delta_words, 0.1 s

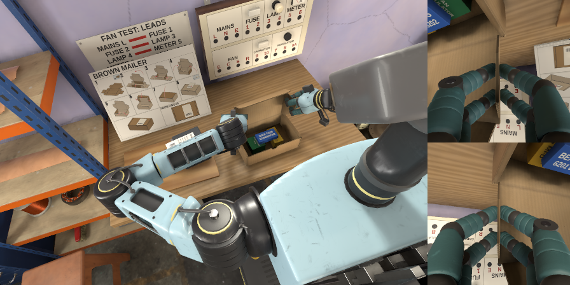R 202 627 577, -43 68 59, -80 2 -60, 0, tips 18 -6 130, 19 6 130, -19 6 130, -19 -6 130. L -4 629 518, 5 67 74, -100 -2 8, 0, tips 18 5 130, 19 -7 130, -19 -6 129, -19 7 131. Base. Camera 1559, -10 82 56, 99 12 0

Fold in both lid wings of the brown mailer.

R right 5 away 3 ccw 11 open 1t500508496i500487493m500487493r500513493 L left 6 cw 10t500492496i500513493m500512494r500486493 B500500500
